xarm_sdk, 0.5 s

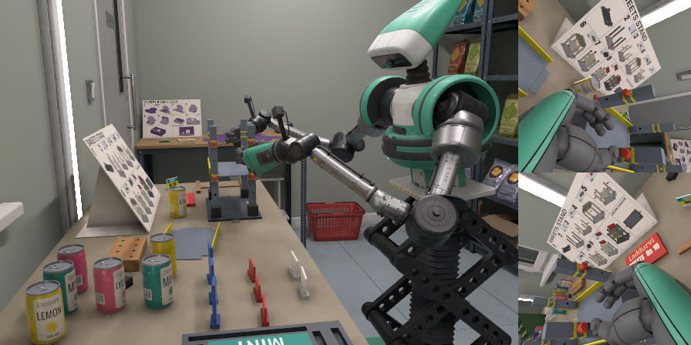R 548 -325 1040, 7 100 0, 91 -6 -42, 20, tips 15 30 125, 23 65 126, 7 64 125, -10 40 66, -21 39 60. L 543 3 1039, 7 -100 2, -90 -5 43, 20, tips 15 -29 124, 24 -65 125, 7 -64 125, -10 -40 66, -22 -39 59. Base. Camera 674 1256 1229, -12 -97 -20, -99 13 -2
right.set_servo_cartesian([548.4, -325.0, 1039.6, -90.4, -65.2, -3.4])
right.set_gripper_position(177)
right.move_thumb(15.1, 29.6, 124.7)
right.move_index(23.3, 64.8, 125.7)
right.move_middle(6.5, 64.3, 125.2)
right.move_ring(-9.7, 40.3, 65.8)
right.move_little(-21.0, 38.8, 60.0)
left.set_servo_cartesian([542.8, 3.1, 1039.1, 87.6, -64.7, 6.0])
left.set_gripper_position(178)
left.move_thumb(15.3, -29.4, 124.4)
left.move_index(23.6, -64.6, 125.3)
left.move_middle(6.7, -64.4, 124.9)
left.move_ring(-9.9, -40.4, 65.9)
left.move_little(-21.6, -38.9, 59.3)
base.move(0.0, 0.0, 0.0)

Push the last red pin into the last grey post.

right.set_servo_cartesian([548.4, -312.7, 1039.6, -90.3, -65.1, -3.5])
right.move_thumb(14.9, 29.6, 124.7)
right.move_index(23.3, 65.3, 125.7)
right.move_middle(6.5, 64.6, 125.2)
right.move_ring(-9.8, 40.5, 65.6)
right.move_little(-20.7, 38.8, 59.9)
left.set_servo_cartesian([543.3, 2.8, 1039.7, 87.6, -64.7, 6.0])
left.set_gripper_position(176)
left.move_thumb(15.3, -29.5, 124.3)
left.move_index(23.5, -64.4, 125.3)
left.move_middle(6.7, -63.9, 124.9)
left.move_ring(-10.0, -40.5, 65.7)
left.move_little(-21.4, -38.9, 59.4)
